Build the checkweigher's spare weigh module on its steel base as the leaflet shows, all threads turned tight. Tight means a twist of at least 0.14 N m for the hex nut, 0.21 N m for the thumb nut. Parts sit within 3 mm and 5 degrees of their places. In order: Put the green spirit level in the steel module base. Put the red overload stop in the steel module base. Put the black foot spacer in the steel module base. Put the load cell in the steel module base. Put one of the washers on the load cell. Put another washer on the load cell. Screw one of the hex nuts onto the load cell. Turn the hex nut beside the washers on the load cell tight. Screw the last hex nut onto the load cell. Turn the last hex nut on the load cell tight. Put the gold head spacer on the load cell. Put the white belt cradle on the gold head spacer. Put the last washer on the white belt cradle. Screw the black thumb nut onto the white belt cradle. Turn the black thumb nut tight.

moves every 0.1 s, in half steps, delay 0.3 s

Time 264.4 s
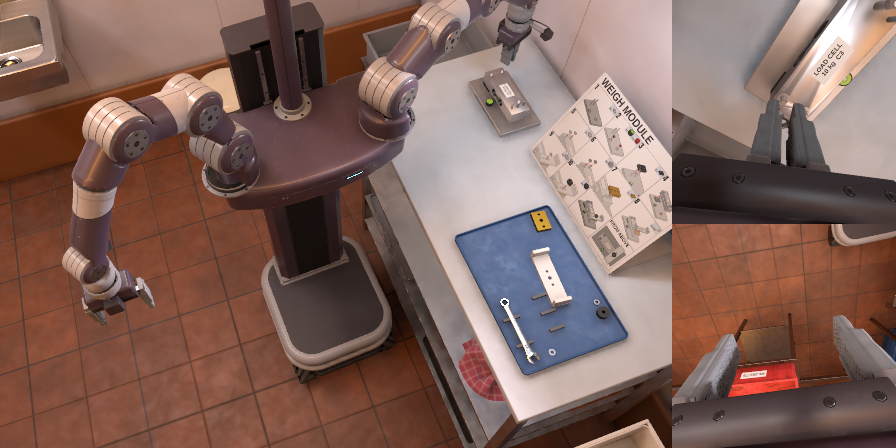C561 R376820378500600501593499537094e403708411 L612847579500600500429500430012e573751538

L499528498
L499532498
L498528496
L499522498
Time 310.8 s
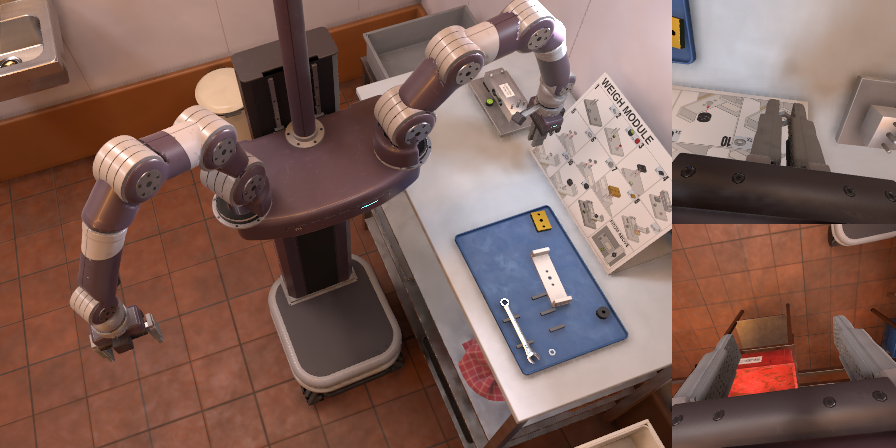C561 R384820358500600501593499537094e411708391 L619846512500600499465501594012e585731495

L471484613503460501500
L471482613503460501500
L470482611503460501500
L470484611502460499500
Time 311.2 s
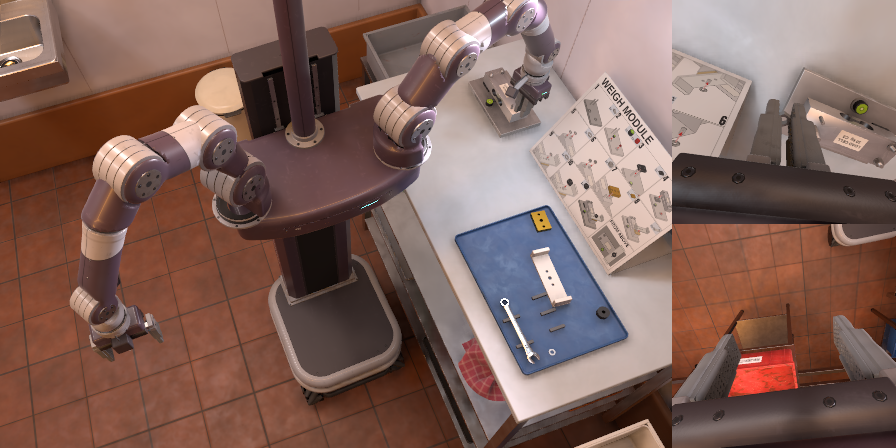C561 R384820358500600501593499537094e411708391 L613843535500600499441501581012e578733508

L470484611502462499500
L472490610503462501500
L475512597503466501500
L480534577502472499500
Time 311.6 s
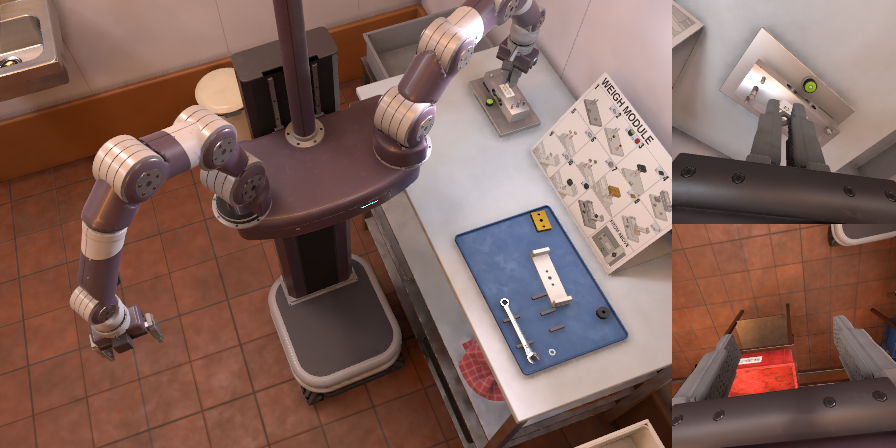C561 R384820358500600501593499537094e411708391 L607840558500600499421501561012e572739519

L488546544502484499500
L496544515
L500526500
L501508497
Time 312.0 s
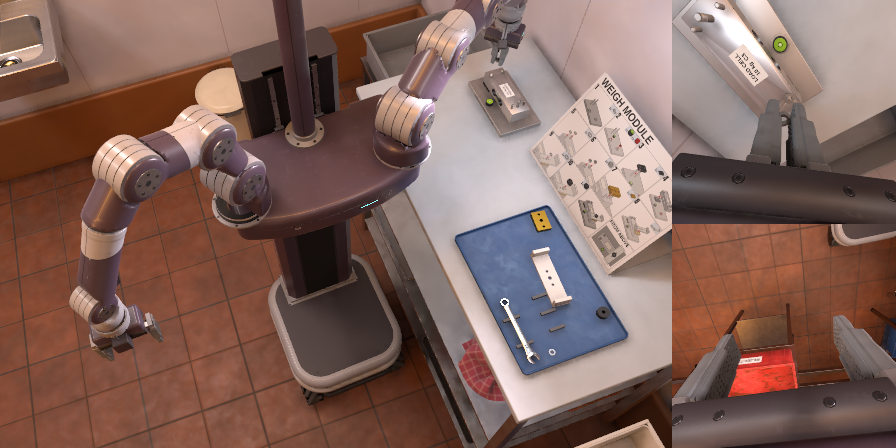C561 R384820358500600501593499537094e411708391 L602843576500600499409501542012e569753527

hold
hold
hold
L499498498
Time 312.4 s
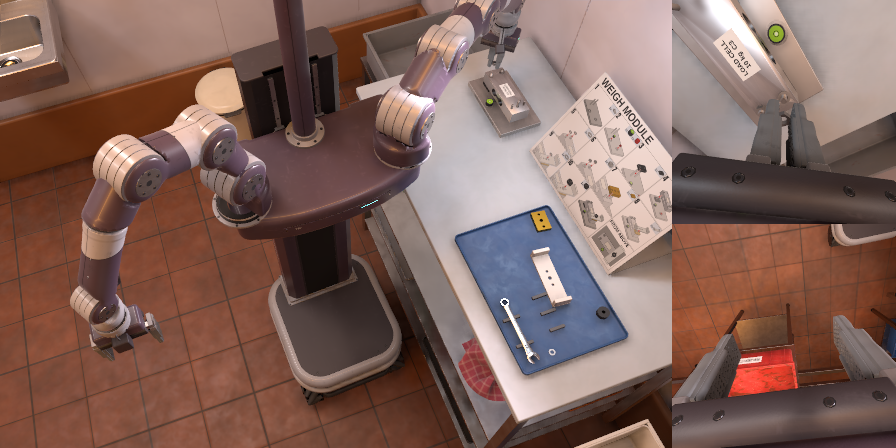C561 R384820358500600501593499537094e411708391 L602848577500600500409500541012e570756527

L499508498
L498524496
L498532496
L498528496
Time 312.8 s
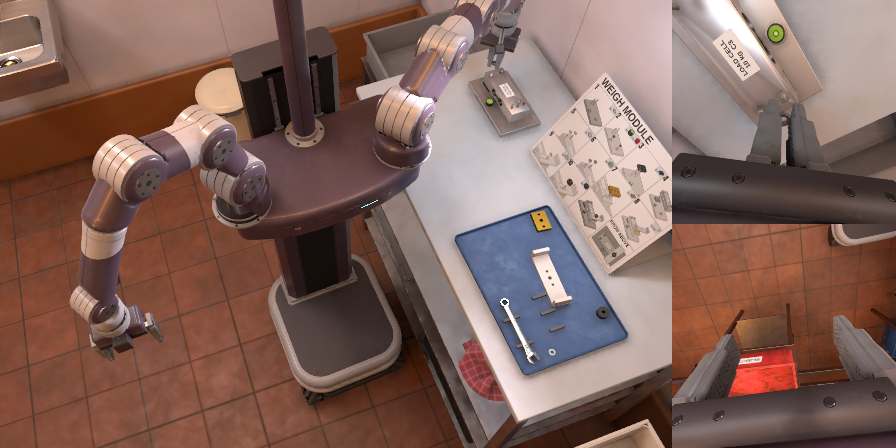C561 R384820358500600501593499537094e411708391 L602848577500600500409500541012e570756527

L499522498
L499516498
L499512498
L501510497
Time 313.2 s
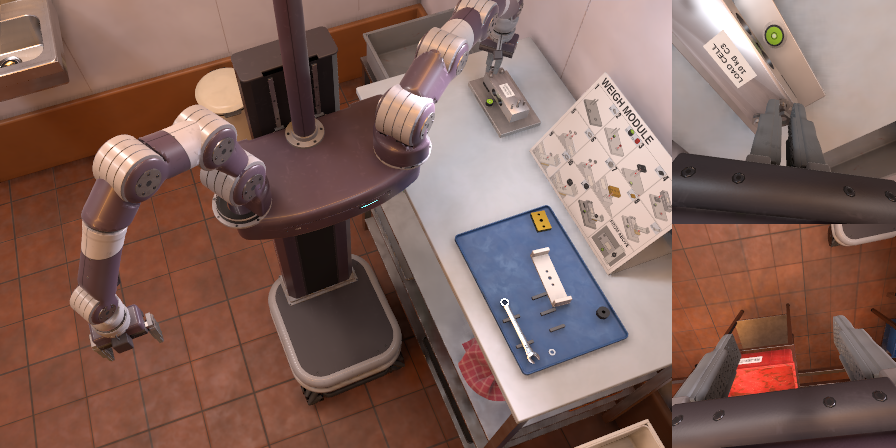C561 R384820358500600501593499537094e411708391 L602854577500600500409500541012e570761528

L501512497
hold
hold
hold
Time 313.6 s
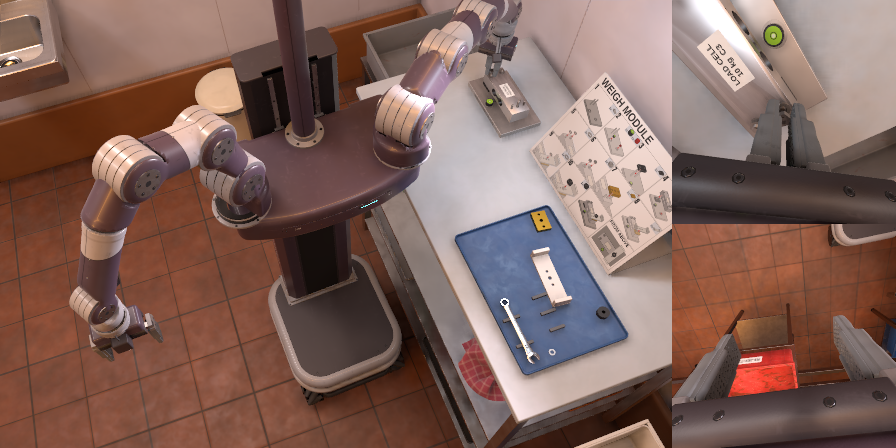C561 R384820358500600501593499537094e411708391 L602856577501600500409500541012e570763528

L498502496
L498490496
L501478497
L502468499
L498468496
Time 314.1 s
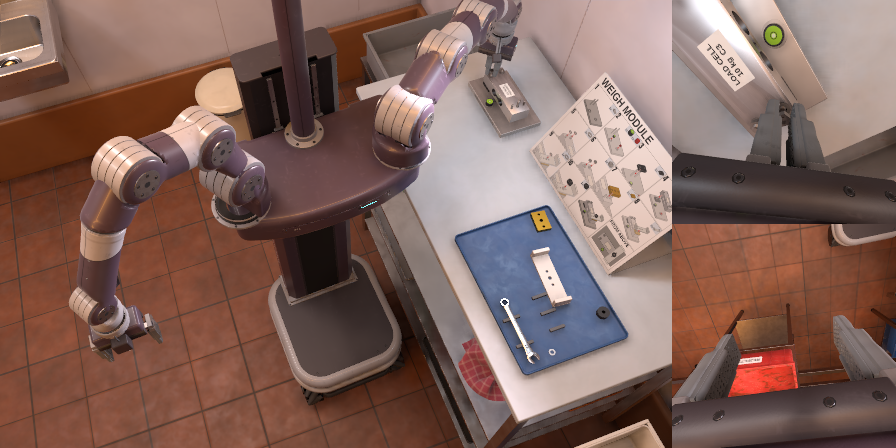C561 R384820358500600501593499537094e411709391 L602856577500600500409500541012e570762528

L498470496
L498478496
L500486500
L500494500
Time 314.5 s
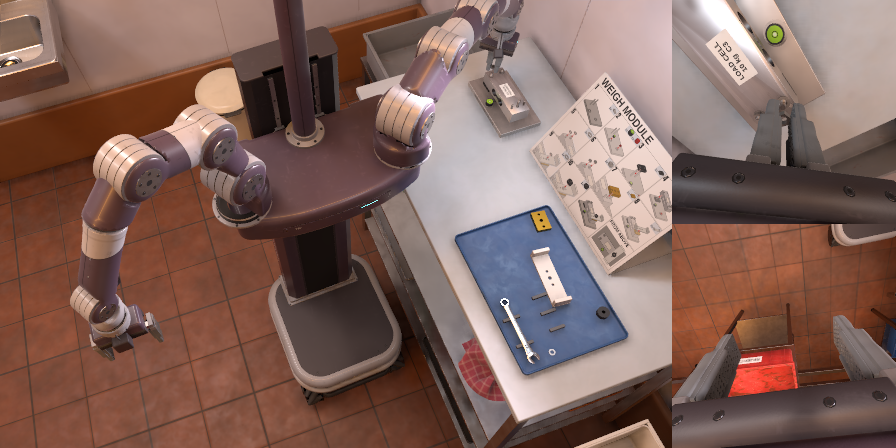C561 R384820358500600501593499537094e411708391 L602850577500600500409500541012e570757527

hold
hold
hold
hold
